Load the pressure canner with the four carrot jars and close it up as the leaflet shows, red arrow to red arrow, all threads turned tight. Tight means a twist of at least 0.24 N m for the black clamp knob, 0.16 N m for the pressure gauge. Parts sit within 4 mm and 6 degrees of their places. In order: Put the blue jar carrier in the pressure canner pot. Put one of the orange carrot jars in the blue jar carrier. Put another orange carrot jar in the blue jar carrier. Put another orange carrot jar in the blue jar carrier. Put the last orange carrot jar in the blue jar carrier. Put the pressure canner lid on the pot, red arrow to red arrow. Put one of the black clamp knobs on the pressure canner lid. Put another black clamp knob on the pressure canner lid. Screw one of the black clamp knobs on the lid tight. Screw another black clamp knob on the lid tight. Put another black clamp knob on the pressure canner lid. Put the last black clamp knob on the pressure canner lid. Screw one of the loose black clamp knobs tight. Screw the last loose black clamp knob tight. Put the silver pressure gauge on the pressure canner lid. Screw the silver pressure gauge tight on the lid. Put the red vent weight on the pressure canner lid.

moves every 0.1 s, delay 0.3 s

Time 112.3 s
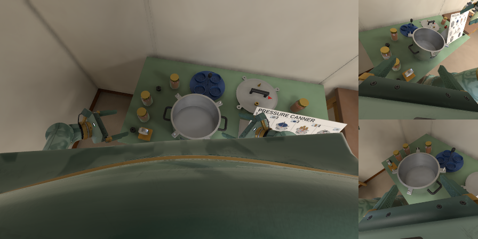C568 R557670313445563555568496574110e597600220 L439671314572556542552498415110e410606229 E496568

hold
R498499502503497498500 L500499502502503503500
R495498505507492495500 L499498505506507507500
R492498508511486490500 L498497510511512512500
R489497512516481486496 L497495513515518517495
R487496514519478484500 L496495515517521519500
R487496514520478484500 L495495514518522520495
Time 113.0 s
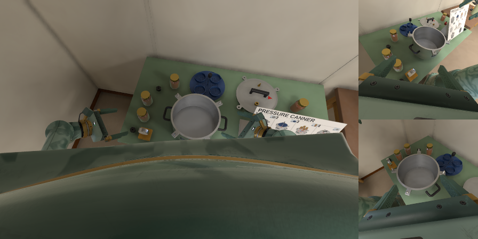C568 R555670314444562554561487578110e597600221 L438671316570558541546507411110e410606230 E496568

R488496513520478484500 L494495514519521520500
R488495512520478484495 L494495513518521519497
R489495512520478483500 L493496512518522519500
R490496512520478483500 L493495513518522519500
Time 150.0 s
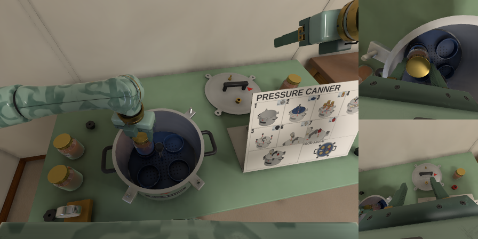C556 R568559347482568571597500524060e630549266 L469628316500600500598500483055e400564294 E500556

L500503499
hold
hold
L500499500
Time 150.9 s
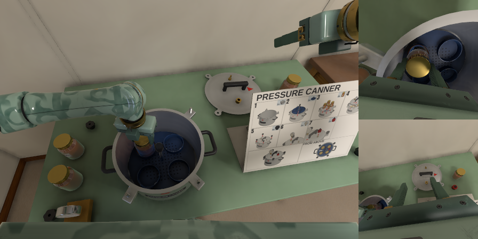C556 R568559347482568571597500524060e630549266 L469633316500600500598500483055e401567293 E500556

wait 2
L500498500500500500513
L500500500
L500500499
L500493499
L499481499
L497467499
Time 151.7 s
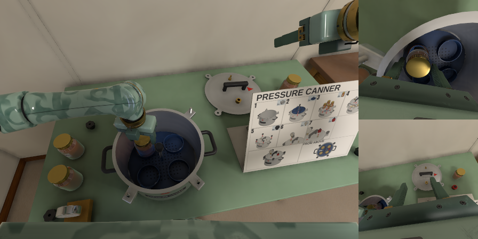C556 R568559347482568571597500524060e630549266 L469633316500600500598500483068e401567293 E500556

L495456500500500500503
L484456500
L469464500500499500503
L458479500500498500500
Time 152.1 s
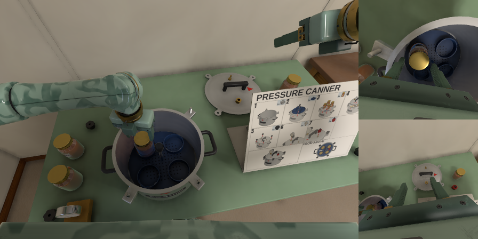C556 R568559347482568571597500524060e630549266 L468622316500600501598500483068e399562294 E500556

L451494500499498500503
L449505500499498500500
L449509500
L450511500500498501500
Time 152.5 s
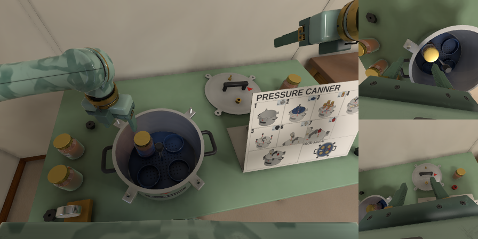C556 R568559347482568571597500524060e630549266 L454610316501600501599500484076e389552290 E500556

L449511500500498501505
L449511500500498500500
L448512500500498500503
L449511500
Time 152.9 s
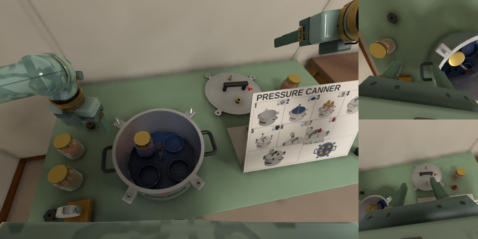C556 R568559347482568571597500524060e630549266 L432614316500600500599500487081e376551274 E500556

L451510500500499501500
L458509500500498501500
L468507500
L481504500
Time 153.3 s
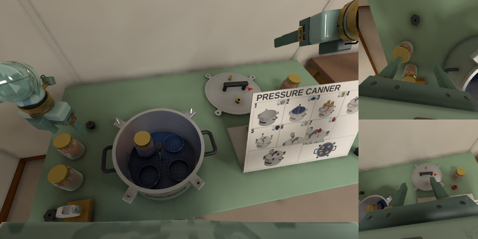C556 R568559347482568571597500524060e630549266 L410619317500600500599500489084e368549261 E500556

L493501500
hold
hold
hold
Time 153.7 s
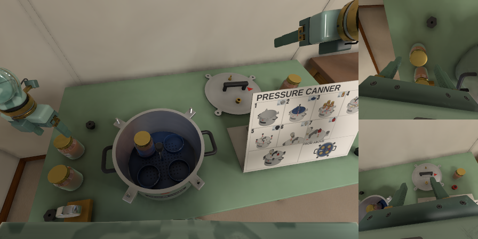C556 R568559347482568571597500524060e630549266 L398622317500600500600500491084e366548255 E500556

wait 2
L501509498
L502519497500500499493
L502525497
L501526498501500500493
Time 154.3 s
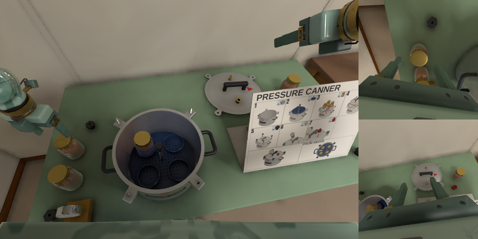C556 R568559347482568571597500524060e630549266 L398622317500600500600500491084e366548255 E500556

L500523499
L500517499
L500508499
hold
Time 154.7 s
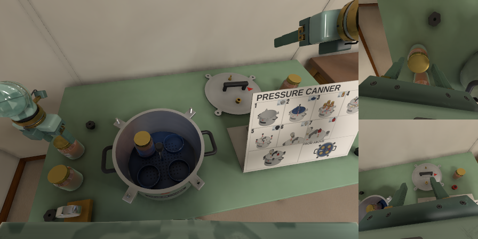C556 R568559347482568571597500524060e630549266 L399633316500600500600500491070e367551256 E500556

hold
L500499500500500500460
L500500500500500500460
L500500500500500500460
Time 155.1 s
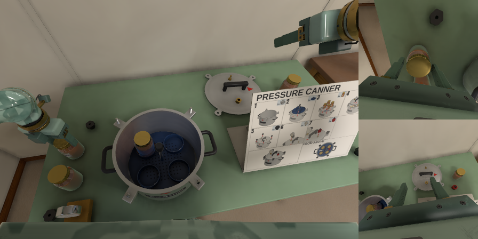C556 R568559347482568571597500524060e630549266 L399636315500600500600500491070e367553256 E500556

L500500500500500500490
L500500500500500500490
L500500500500500500490
hold
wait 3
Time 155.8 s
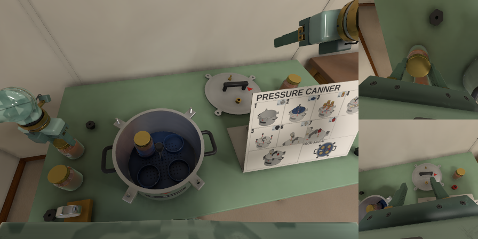C556 R568559347482568571597500524060e630549266 L399636316500600500600500491055e367553257 E500556

L501485499
L503470499
L510456499500501500500
L517447498500503500500
L522445497500504500500
L526447497500504499500
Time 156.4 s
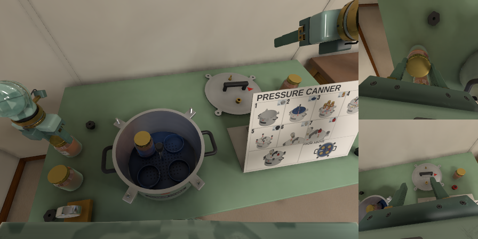C556 R568559347482568571597500524060e630549266 L400628315500600500600500491055e366551255 E500556

L532453496500504499500
L539457496500505500500e505490519
L545466495500505500500
L550473494500504500500
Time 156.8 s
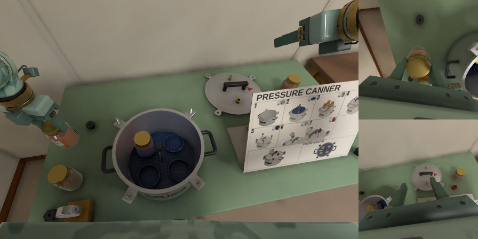C556 R568559347482568571597500524060e630549266 L410606314500600500599500485055e366546256 E500556

L553478493500504500500
L555480493500504500500
L555482493500504499500
L554482493500504499500
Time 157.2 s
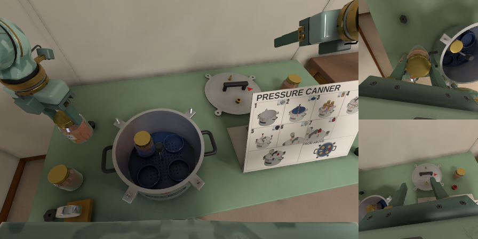C556 R568559347482568571597500524060e630549266 L429593312500600500598500479055e370543267 E500556

L553484494500504500500
L554487493500504500500
L555496493500505499500
L552505494500504499500
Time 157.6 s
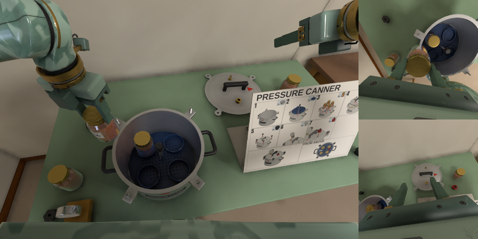C556 R568559347482568571597500524060e630549266 L453586309500600500596500473055e382539284 E500556

L542510495500503499500
L528510496500502500500
L514506497
L504501499500501499500
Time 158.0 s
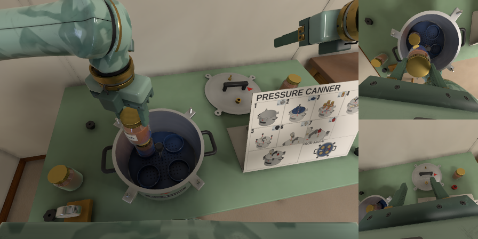C556 R568559347482568571597500524060e630549266 L475586306500600500594500467055e401537300 E500556

hold
hold
hold
B500496505
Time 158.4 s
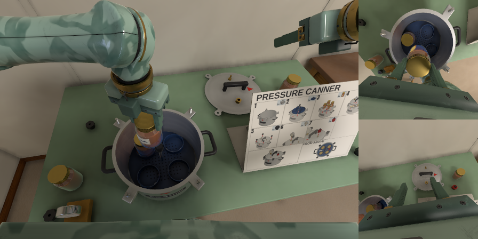C556 R568559347482568571597500524060e630549266 L481589305500600500594500465055e408539303 E500556

B499488514
B499479525
B499472534
B499465543
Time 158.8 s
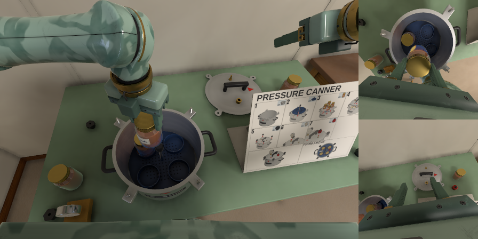C556 R568559347482568571597500524060e630549265 L481589305501600500594499465055e408539304 E500556

B498459550
B498454555
L501498499 B499451559
B499449562
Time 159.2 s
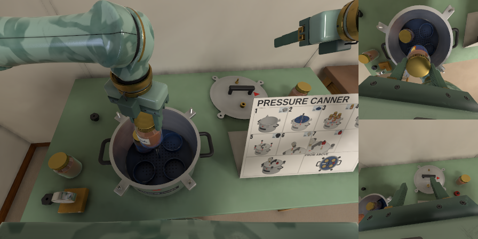C556 R568559347482568571597500524060e629549263 L481589305500600500594499465055e408539305 E500556

B499449562
B499450560
B499453557
B499458551
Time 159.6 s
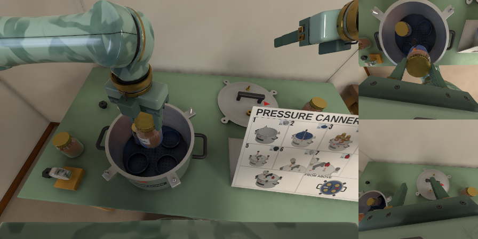C556 R568560347482568571597500524060e628549263 L481589305500600500594500465055e407539306 E500556

B499462545
B499470537
B499477529
B499485518
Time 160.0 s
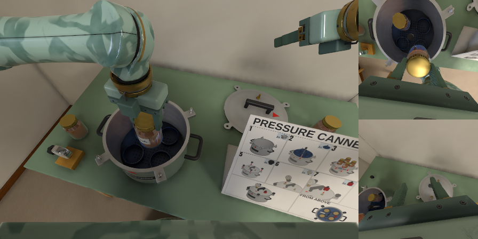C556 R568560347482568571597500524060e628549264 L481589305500600500594500465055e407539305 E500556

B499493508
hold
hold
hold
